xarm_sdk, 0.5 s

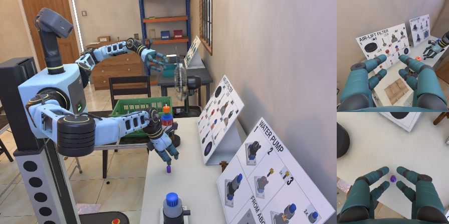R 478 -179 864, 33 17 -93, 46 -89 0, 15, tips 19 -15 131, 19 16 131, -19 15 131, -19 -15 131. L 488 250 1137, 64 -64 -41, -71 -71 0, 26, tips 18 21 131, 19 -21 131, -19 -21 131, -19 21 131. Base. Camera 449 -1060 1451, 4 91 -40, 100 -7 -7
right.set_servo_cartesian([478.2, -178.9, 863.8, -179.9, -21.7, 27.6])
right.set_gripper_position(112)
right.move_thumb(18.6, -15.3, 131.1)
right.move_index(18.6, 15.6, 131.0)
right.move_middle(-18.6, 15.2, 131.2)
right.move_ring(-18.6, -15.3, 130.8)
left.set_servo_cartesian([488.4, 249.7, 1136.9, 179.9, -65.5, -45.0])
left.set_gripper_position(198)
left.move_thumb(18.4, 21.5, 131.5)
left.move_index(18.6, -20.7, 131.2)
left.move_middle(-18.6, -21.4, 131.1)
left.move_ring(-18.6, 21.3, 131.5)
base.move(0.0, 0.0, 0.0)

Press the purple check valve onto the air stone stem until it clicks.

right.set_servo_cartesian([484.4, -176.0, 844.2, -179.9, -21.8, 27.6])
right.set_gripper_position(0)
right.move_thumb(18.6, -5.3, 131.1)
right.move_index(18.6, 5.9, 131.0)
right.move_middle(-18.6, 5.5, 131.2)
right.move_ring(-18.6, -7.5, 130.8)
left.set_servo_cartesian([488.7, 249.7, 1136.8, 179.9, -65.5, -45.0])
left.move_index(18.6, -20.0, 131.4)
left.move_middle(-18.6, -20.9, 131.8)
left.move_ring(-18.6, 20.8, 131.6)
base.move(0.0, -0.1, 0.0)
